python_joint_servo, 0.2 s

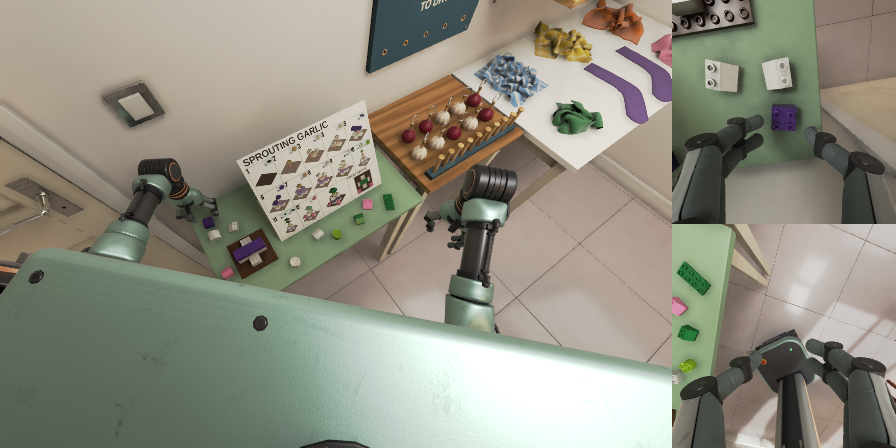R joints 7 -5 106 -5 -112 113, 441 -215 914, 0 0 -100, -41 -91 0, 47, tips 0 -33 145, 12 32 146, -12 31 146. L joints 8 36 65 36 -78 -72, 425 518 789, 0 0 -100, -53 85 0, 44, tips 0 31 146, 12 -30 147, -12 -30 147. Torso joints 821. Base. Camera 113 13 1561, 43 8 -90, 19 -98 0
right.servo_j([0.113, -0.080, 1.849, -0.081, -1.960, 1.969])
right.gripper.move(0.047)
right.move_thumb(0.000, -0.033, 0.145)
right.move_index(0.012, 0.032, 0.146)
right.move_middle(-0.012, 0.031, 0.146)
left.servo_j([0.134, 0.620, 1.141, 0.628, -1.355, -1.264])
left.gripper.move(0.044)
left.move_thumb(0.000, 0.031, 0.146)
left.move_index(0.012, -0.030, 0.147)
left.move_middle(-0.012, -0.030, 0.147)
torso.move(0.821)
base.move(0.000, 0.000, 0.000)

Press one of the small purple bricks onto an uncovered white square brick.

right.gripper.move(0.048)
right.move_thumb(0.000, -0.034, 0.146)
right.move_middle(-0.012, 0.032, 0.146)
left.servo_j([0.159, 0.589, 1.060, 0.603, -1.306, -1.290])
left.move_thumb(0.000, 0.031, 0.145)
